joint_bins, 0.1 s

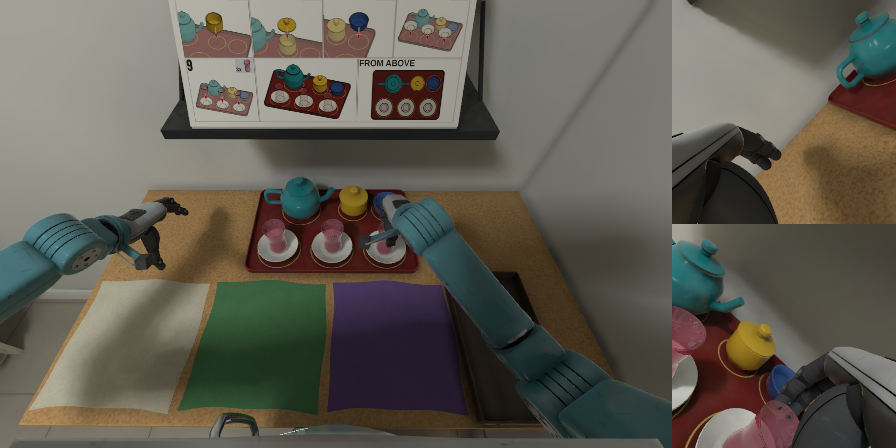R joints 25 13 -35 102 -4 -75 38, 519 -117 85, 12 0 -99, 99 0 12, 43, tips 15 16 124, 21 74 125, 4 74 126. L joints 15 60 -29 106 32 -43 36, 493 358 93, 17 -1 -99, -98 9 -17, 96, tips 16 18 119, 21 -111 121, 4 -112 122. Torso joints 365. Base. Head 0 52. Camera 124 0 615, 61 0 -79, 0 -100 0

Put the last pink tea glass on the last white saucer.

128 128 128 128 128 128 128 121 128 127 128 128 128 128 128 128 128 128 128 128 128 128 128 128 255 128 128 128 128 128 128 128 128 128 128 128 128 128 128 128
